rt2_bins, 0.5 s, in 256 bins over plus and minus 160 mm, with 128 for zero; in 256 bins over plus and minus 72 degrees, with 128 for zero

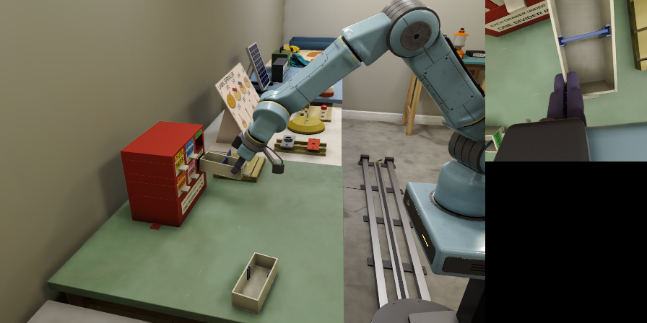R 679 95 112, 49 -8 -87, -16 -99 0, 2. Base. Camera 522 917 552, 15 -88 -45, -99 -16 -1

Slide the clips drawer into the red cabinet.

0 132 129 125 127 128 127 255 128 128 128
